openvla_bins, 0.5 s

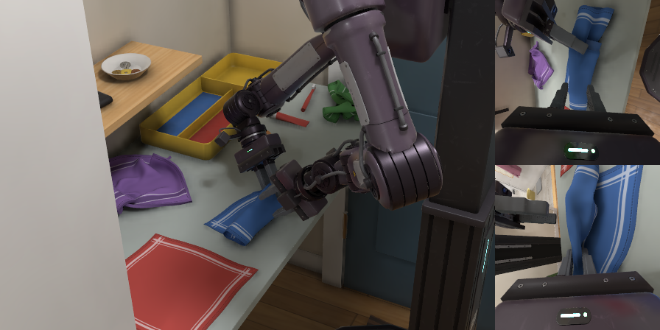R 60 62 1641, 35 92 -18, -63 38 68, 16. L 51 80 1547, -53 32 79, 61 78 9, 36. Base. Camera 995, -3 -83 -55

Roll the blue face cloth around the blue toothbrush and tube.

127 126 127 128 128 128 34 175 121 172 141 123 174 1 128 128 128
